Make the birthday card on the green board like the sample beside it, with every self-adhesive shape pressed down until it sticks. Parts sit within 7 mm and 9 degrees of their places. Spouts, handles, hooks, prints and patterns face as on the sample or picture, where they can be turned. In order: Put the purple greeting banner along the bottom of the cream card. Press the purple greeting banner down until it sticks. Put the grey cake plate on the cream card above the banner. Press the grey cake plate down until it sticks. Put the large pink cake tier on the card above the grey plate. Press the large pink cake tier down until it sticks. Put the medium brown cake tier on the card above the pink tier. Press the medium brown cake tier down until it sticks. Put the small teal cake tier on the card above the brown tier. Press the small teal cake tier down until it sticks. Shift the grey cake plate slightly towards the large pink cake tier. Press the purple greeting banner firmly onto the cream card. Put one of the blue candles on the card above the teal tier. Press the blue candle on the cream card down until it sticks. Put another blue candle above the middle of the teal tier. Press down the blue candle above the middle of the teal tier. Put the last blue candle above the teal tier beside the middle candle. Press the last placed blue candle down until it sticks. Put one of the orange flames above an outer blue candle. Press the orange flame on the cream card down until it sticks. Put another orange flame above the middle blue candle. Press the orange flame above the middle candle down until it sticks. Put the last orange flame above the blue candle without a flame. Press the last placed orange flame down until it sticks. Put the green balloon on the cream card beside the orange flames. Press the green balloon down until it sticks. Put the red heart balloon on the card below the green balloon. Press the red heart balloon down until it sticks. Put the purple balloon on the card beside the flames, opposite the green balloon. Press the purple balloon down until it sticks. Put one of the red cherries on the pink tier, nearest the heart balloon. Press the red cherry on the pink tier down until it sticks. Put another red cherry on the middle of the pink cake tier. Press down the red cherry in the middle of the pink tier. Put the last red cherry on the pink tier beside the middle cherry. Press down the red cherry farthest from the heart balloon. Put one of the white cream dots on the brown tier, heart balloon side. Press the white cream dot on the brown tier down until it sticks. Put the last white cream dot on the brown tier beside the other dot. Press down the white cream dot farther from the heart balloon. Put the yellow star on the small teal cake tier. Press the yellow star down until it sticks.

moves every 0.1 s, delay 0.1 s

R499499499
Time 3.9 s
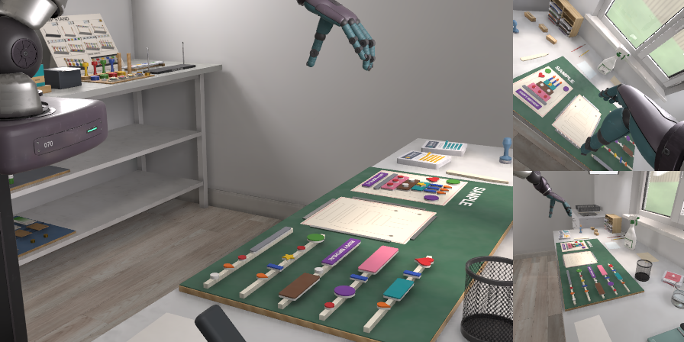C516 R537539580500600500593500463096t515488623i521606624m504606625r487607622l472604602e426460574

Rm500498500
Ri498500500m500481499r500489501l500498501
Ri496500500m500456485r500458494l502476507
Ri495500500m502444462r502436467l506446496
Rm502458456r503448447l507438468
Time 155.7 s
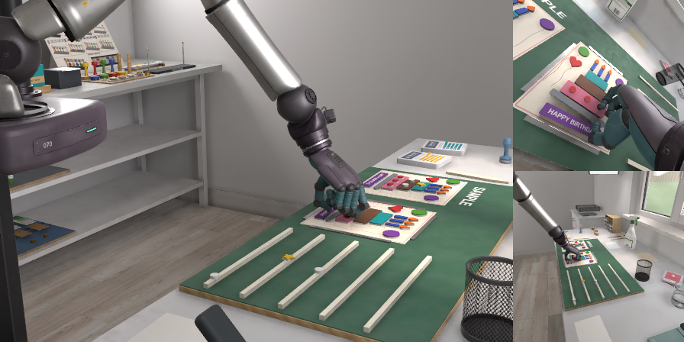C516 R535611557488599508584514448015t517525606i518566605m506544574r490540566l479539559e463486558

R495490498t500505499i500498502m500500497r500500497l500500498
R493485484500499501500t501508497i501495500
R490483465499499499500i501493498m500500497r500500497l501500497e493481489
R487485445498500497500t501506498m500500497r500500497l501501498
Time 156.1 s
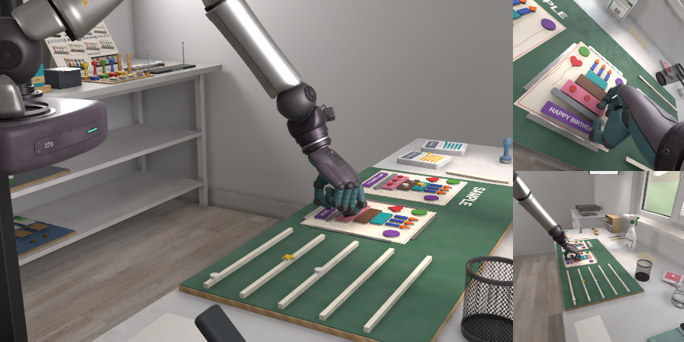C516 R534610557487599508584515448009t517530605i518564606m506544572r490540564l478539558e462484556

R484491434498500496500t500496502i499504502m500500502r500500502l500500502
R483495428498500496500i499505503m500499503r500500502l500500502
R483497425498500496500
R483498424498500496500m500500502r500500502l500500501
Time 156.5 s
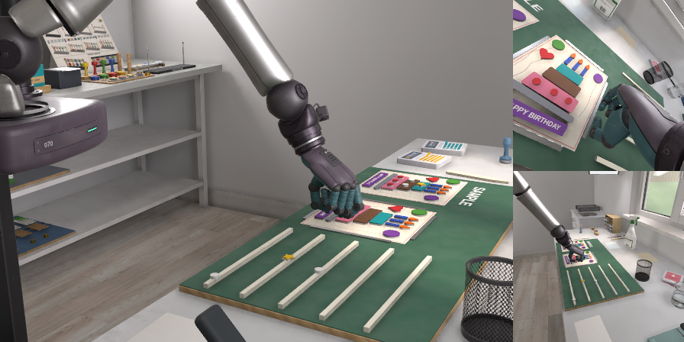C516 R530606535491599506585511448009t518530606i518565607m506543572r490540564l479540558e461478552

R482499425498500496500
R482499425497500496500m500501501e507509495
R482500426l501500501e510512493
R484502431497501496500e512517492
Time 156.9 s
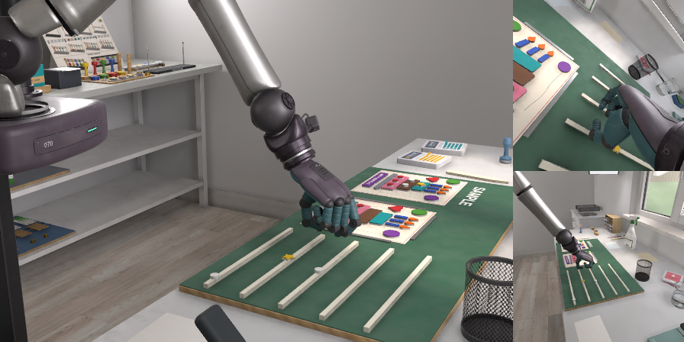C516 R525606515495600504585507448011t518529606i517565608m506543574r490540566l478539559e462479551

R486505440497500496500e514522496
R489510456498500496500e514527503
R493513471498500497500e513528508
R496513485e510524509
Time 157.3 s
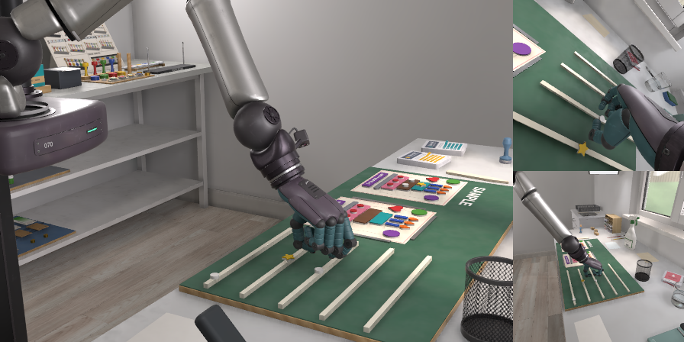C516 R521608494499600501585502448011t518529606i517566608m506544574r490540566l479539560e466487549

R498510493e507517507
Re504510503
R499502499
hold
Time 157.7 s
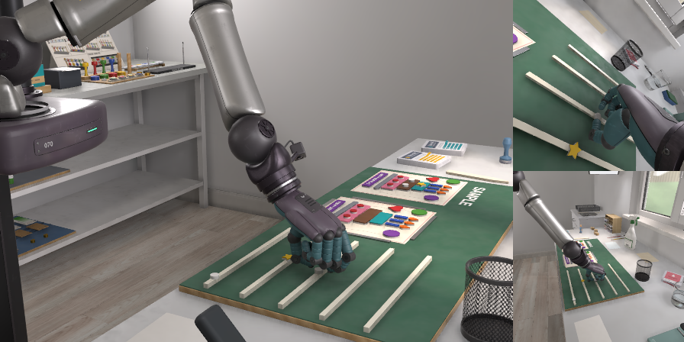C516 R521611491500600500585500448011t518529606i517566608m506544574r490540566l479539560e468491551

hold
hold
R499499499t500505500i501495500
hold
Ri501495500
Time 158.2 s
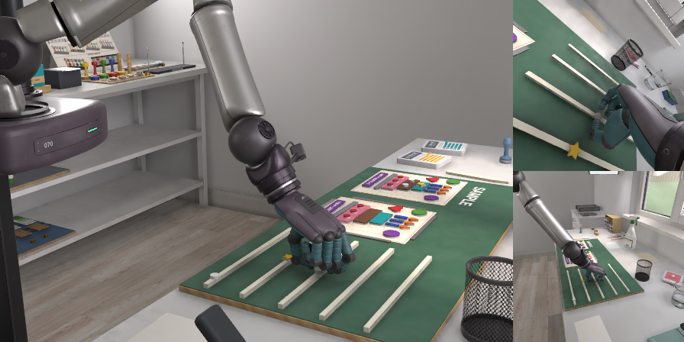C516 R520612491500600500585500448008t518531606i518563608m506544574r490540566l479539560e468491551

Ri500495500
Rt500497500i500495500
R499500499i500495500
Ri501495500
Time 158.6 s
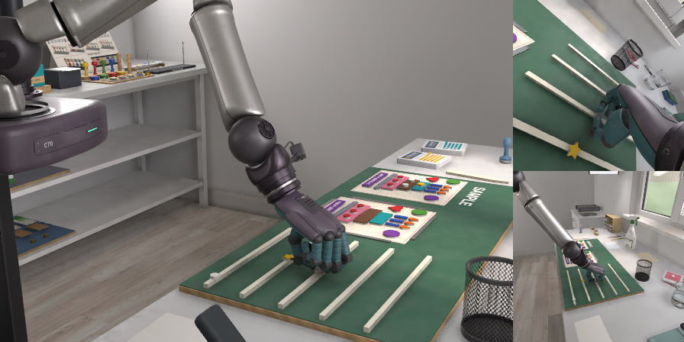C516 R520611491500600500585500448003t518533606i518558608m506544574r490540566l479539560e468491551

Rt500502500i501498499
Rt500505499i501497498m500500497r500500497l500500497
R498499500i500497497
R499493502t500504499i500496498m500500497r500500497
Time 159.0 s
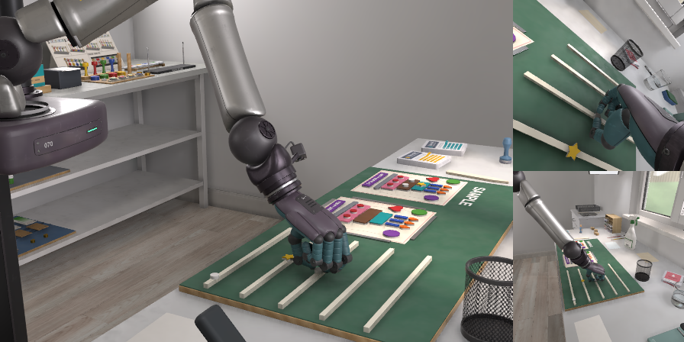C516 R521612491500600500585500448003t518532606i519556608m506544573r490540566l479539559e468491551

R501487505m500500497r500500497l500500498
R507484518500500499500t500504498i501495498m500500497r500500497l501500498e490482503
R514485533m500500497l501501498
R522490549m500500497r500500497l500501498
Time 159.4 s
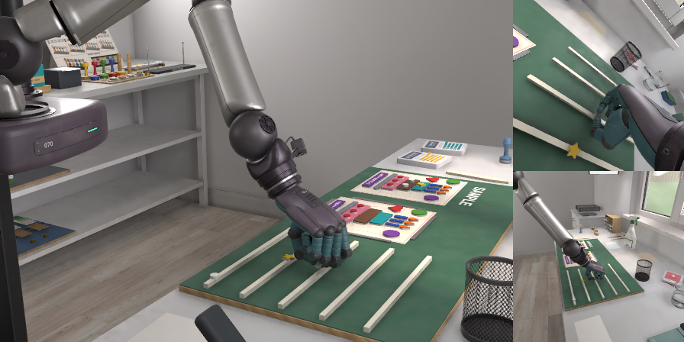C516 R521609493500600500585500448003t518533607i518557608m506544569r490540562l479540556e467488551

R527494559
R529497564m500500497r500501498l500501498
R530498567
R531498568
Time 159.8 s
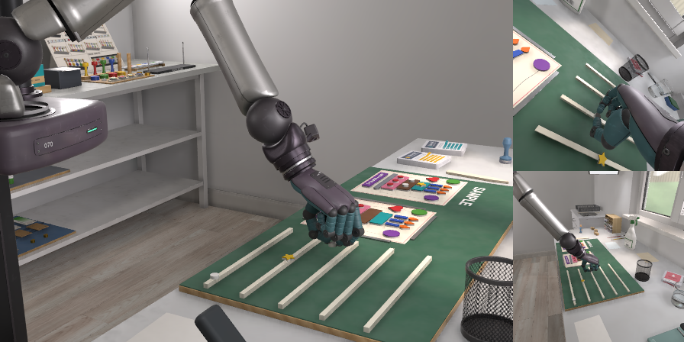C516 R530607512500600500585500448003t518533607i519557608m506544565r490540559l478541553e462485558

R531499568m500501499r500501499e497503512
R531499568e499506511
R530500568e502509508
R529500568
